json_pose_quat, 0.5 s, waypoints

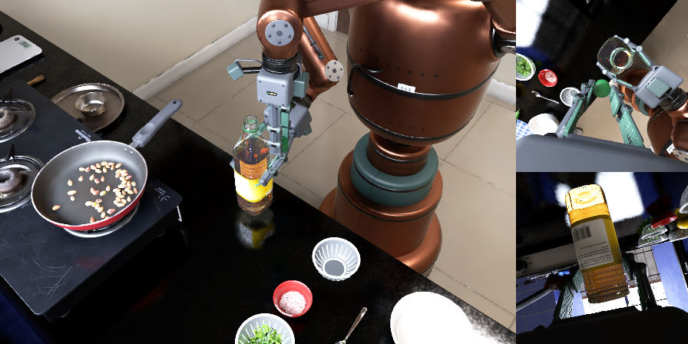R 652 -79 128, 91 4 -42, -5 100 0, 73. L 635 -11 252, 0 0 -100, -93 -37 0, 35. Camera 1183 440 924, -49 -46 -74, -66 75 -3
{"right": {"position": [0.652, -0.079, 0.128], "rotation": [0.538, -0.019, 0.843, 0.013], "gripper": 0.073}, "left": {"position": [0.635, -0.011, 0.252], "rotation": [0.000, -0.829, 0.560, -0.001], "gripper": 0.035}}

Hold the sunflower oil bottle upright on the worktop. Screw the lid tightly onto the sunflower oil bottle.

{"right": {"rotation": [0.537, -0.019, 0.843, 0.014], "gripper": 0.070}, "left": {"position": [0.644, -0.073, 0.321], "rotation": [-0.001, -0.812, 0.584, -0.001], "gripper": 0.030}}
